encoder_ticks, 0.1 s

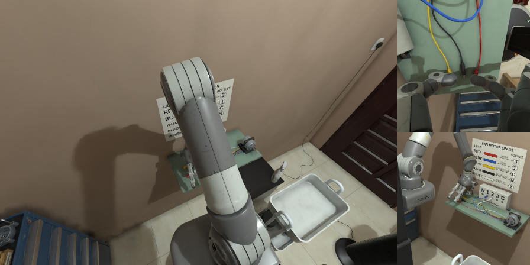R joints -13 34 -17 125 -142 -32 -20, 481 -5 51, -3 6 -100, -100 3 3, 24, tips 0 -25 158, 30 122 159, 0 22 160, -30 125 157. Torso joints 908. Base. Camera 15 129 857, 64 -24 -73, -35 -94 0
1905,2440,1850,3465,431,1687,1826,24,0,-25,158,30,122,159,0,22,160,-30,125,157,908,0,0,2048

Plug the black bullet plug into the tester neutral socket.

1910,2453,1857,3464,438,1700,1818,22,0,-24,158,30,126,155,0,21,160,-30,125,157,908,0,0,2048
